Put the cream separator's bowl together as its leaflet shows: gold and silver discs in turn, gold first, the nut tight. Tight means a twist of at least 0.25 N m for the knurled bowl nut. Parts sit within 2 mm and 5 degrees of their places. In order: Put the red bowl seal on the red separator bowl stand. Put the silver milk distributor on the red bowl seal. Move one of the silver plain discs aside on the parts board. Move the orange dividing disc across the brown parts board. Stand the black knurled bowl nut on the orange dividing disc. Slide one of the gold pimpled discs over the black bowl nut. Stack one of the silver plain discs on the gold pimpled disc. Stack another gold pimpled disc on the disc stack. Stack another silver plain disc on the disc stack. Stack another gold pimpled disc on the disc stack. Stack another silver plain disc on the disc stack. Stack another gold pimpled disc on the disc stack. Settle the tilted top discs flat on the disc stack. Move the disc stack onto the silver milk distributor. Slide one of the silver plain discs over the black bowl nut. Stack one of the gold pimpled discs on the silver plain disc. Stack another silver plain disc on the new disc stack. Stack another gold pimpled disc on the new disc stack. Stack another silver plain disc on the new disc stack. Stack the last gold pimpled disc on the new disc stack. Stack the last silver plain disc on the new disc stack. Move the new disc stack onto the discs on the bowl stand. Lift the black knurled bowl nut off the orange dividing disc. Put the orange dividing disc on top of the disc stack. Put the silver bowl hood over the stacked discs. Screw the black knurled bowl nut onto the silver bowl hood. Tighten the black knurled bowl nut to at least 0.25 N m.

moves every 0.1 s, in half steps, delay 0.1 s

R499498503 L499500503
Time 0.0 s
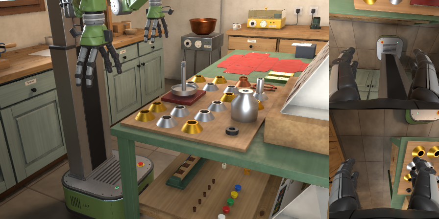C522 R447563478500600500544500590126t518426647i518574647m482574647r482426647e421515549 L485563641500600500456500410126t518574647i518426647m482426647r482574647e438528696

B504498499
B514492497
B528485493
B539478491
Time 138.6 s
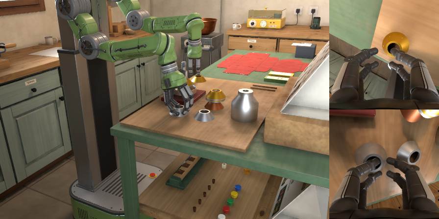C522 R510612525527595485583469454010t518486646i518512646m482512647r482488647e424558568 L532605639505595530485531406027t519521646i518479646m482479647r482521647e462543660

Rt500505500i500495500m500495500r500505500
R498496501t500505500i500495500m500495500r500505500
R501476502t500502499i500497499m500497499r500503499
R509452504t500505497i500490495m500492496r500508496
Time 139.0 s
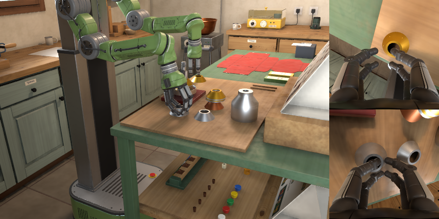C522 R510612525527595485583469454003t518490647i518509647m482507647r482493647e424558568 L532605639505595530485531406027t519521646i518479646m482479647r482521647e462543660

R538432516498494497500t500509495i500484492m500486492r500514492
R570426529497488495500t500511495i500484492m500485492r500515492
R597432539497486492500t500511495m500485492r500515492
R609446543497484492500
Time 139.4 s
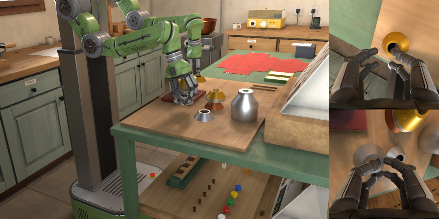C522 R518600527530594485584467458000t518491646i518506646m482505646r482494646e430556566 L532605639505595530485531406027t519521646i518479646m482479647r482521647e462543660

R613464545497484492500
R606478542496486490500
R577502532497490492500
R543522520
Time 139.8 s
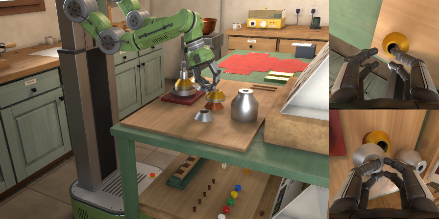C522 R541592536536592486586462467000t518491646i518506646m482505646r482495646e446552564 L532605639505595530485531406027t519521646i518479646m482479647r482521647e462543660

R515522509501496497500
hold
hold
R497500499
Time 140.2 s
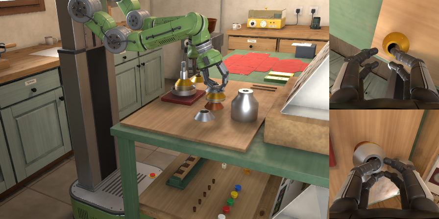C522 R547595538538592487587460471000t518491646i518506646m482505646r482495646e449551564 L532605639505595530485530406027t519521646i518479646m482479647r482521647e462543660

hold
hold
hold
R503498501t500505498i500493497m500492497r500508497 L499516503t500496500i500505500m500505500r500495500
R504496500t500501500i500499500m500499500r500501500 L498532504
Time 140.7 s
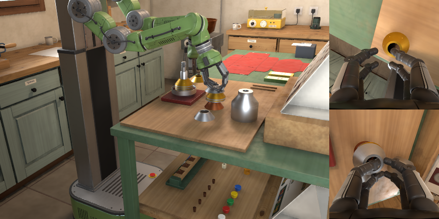C522 R547595538538592487587460471000t518491646i518506646m482505646r482495646e449552564 L532605639505595530485531406027t519521646i518479646m482479647r482521647e462543660

R503498501t500499500i500501500m500501500r500499500 L497534502t500496500i500505500m500505500r500495500
Rt500498500i500502500m500501500r500499500 L498524501500500500500t500496500i500505500m500505500r500495500
Rt500498499i500502499m500502499r500498499 L500514500t500496500i500505500m500505500r500495500
Rt500498499i500503499m500503499r500497499 Lt500496501i500505500m500505500r500495500
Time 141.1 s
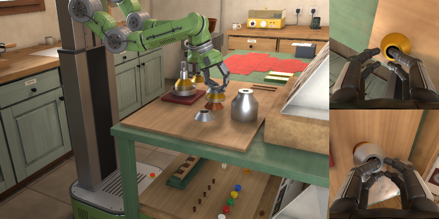C522 R548595538538592487587460470003t518489647i518508646m482507646r482493646e450551564 L532611640505595530485531406015t519516646i518484647m482485647r482515647e463545660

Rt500491500i500510500m500510500r500490500 Lt500496500i500505500m500505500r500495500
R498496501t500488500i500512501m500512501r500488501 Lt500495500i500505500m500505500r500495500
R498494501 Lt500495500i500505500m500505500r500495500
R499490498t500497500m500506500 L497496499t500495500i500505500m500505500r500495500
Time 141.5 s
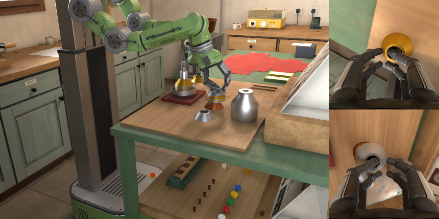C522 R548595538538592487587460470019t518481646i518515646m482515646r482485646e450551564 L532612640505595530485531406005t519511646i518490647m482490647r482510647e463546659

R496472493t500502500m500503500r500497500 L499474494500502500500t500498499i500504498m500504498r500496498
R494452483e505482492 L502452480500508500500t500494496i500511494m500509495r500491495e503494498
R486448443e504486495 L509448438497524499500t500491494i500516491m500515492r500486492e523484488
R477456399 L517460395497540499500t500490494m500515492r500486492
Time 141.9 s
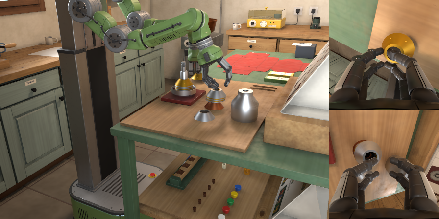C522 R548590537538591487587459471026t518479646i518521647m482521646r482479647e451550563 L533607638506595530483531406001t519509647i518492646m482494646r482506646e463545659

R474466370 L522470369497550499500t500490496r500486493
R472472364 L524474360496554498500i500514494r500486493
R472472364 L524476360496556498500
R470472368 L523476363498556497500
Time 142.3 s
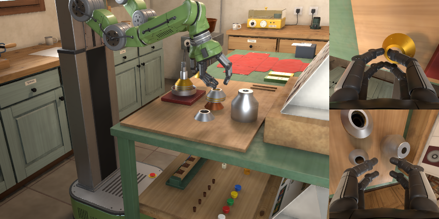C522 R543582513538591487587460471026t518479646i518521647m482521646r482479647e452547554 L537600614516596525454530416000t519508646i518494645m482494645r482505645e472542652

R469470371 L521476364500554496500
R472472376 L520476362501554494500
R478478401 L522476361503554493500
R483484431 L523476363502554492500
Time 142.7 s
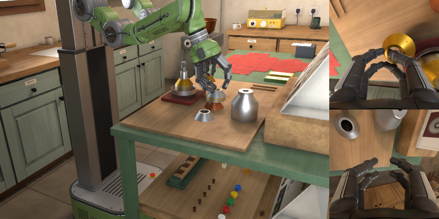C522 R537577487538591487587460471026t518479646i518521647m482521646r482479646e455541541 L542596585526595518427532440000t519508646i518494646m482494645r482505645e481540637

R489490464 L524476365504554491500
Re501488494 L522480373505552492500e518486449
Re500494500 L516496405505540492500e520480433
L511516442502524496500
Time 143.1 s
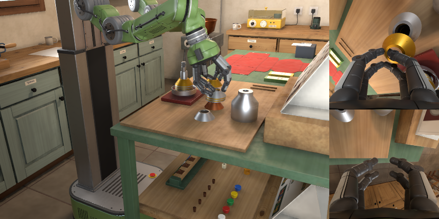C522 R535575476538591487587460471026t518479646i518521647m482521646r482479647e456538536 L546592557537592511412538472000t519508646i518494646m482494645r482505645e487535619

L505516474501512497500
hold
L499500503
hold
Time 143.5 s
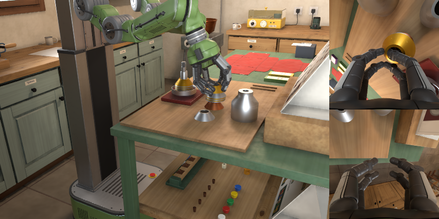C522 R535575477538591487587460470026t518479646i518521647m482521646r482479647e456537536 L548594549540591509410541483000t519508646i518494646m482494645r482505645e488533613

R499498503 L499500503497500499500
hold
hold
hold
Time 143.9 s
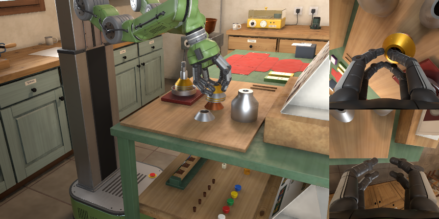C522 R535575477538591487587460470026t518479646i518521647m482521646r482479647e456537536 L548594549540591507411541482000t519508646i518494646m482494645r482505645e488533614

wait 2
R499496506 L500496504
Lt500489495i500513494
L500498504
hold
R499498503
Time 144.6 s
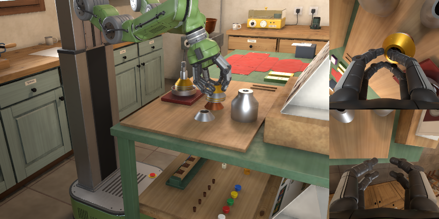C522 R535575477538591487587460470026t518479646i518521647m482521646r482479647e456537536 L548594549540591507411541482000t519508646i518494646m482494645r482505645e488533614

Rt500497500i500503500m500504500r500497500 Lt500492496i500510496m500511495r500489495
Rt500491500i500509500m500509500r500491500 L502496503t500497499i500503499m500504499r500496499
Rt500486500i500514500m500514500r500486500 L505496504t500501500i500499500m500499500r500501500
Rt500483500i500518500m500517500r500483500 Lt500501500i500499500m500499500r500501500
Rt500482500i500519500m500518500r500482500 L500500504t500502499i500499499m500498499r500502499
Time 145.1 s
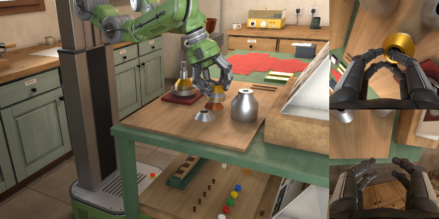C522 R535575477538591487587460470041t518471646i518528647m482528647r482472647e456537536 L549594549540591507411541482000t519509646i518492646m482494646r482506646e488533614

Rt500482500i500519500m500519500r500481500 Lt500502499i500498499m500498499r500502499
Rt500483500i500518500m500518500r500482500 Lt500505500i500494500m500494500r500506500
L498496501t500512500i500488501m500488501r500512501
R499496503 Lt500512500m500489501r500511501
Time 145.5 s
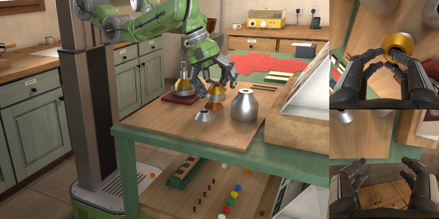C522 R535575477538591487587460470085t518449647i518550647m482550647r482450647e456537536 L549594549540591507411541482007t519513646i518490645m482491645r482509645e488533614

L499494503t500506500m500492501r500508501
L499492503t500500501
L496470498501502502500
L489452483502506503500t500499500m500499500r500501500
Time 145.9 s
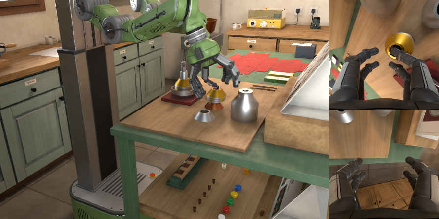C522 R535575477538592487587460470097t518443646i518557647m482556647r482444647e456537536 L549593549540591507411541482026t519522646i518480646m482480647r482520646e488533614

L471470445500518507500
L452510407500532512500
L446550395500540512500
R498498501 L451572403497540511500
